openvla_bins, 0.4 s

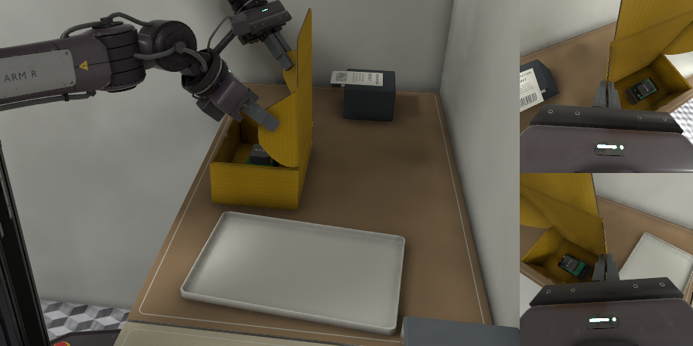R 14 -81 959, 68 45 58, 39 45 -81, 2. L 56 -214 1185, 55 83 -6, -67 40 -63, 2. Base. Camera 593, -1 -86 -51

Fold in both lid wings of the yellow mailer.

122 125 138 130 180 149 8 119 134 122 123 85 93 8 128 128 128
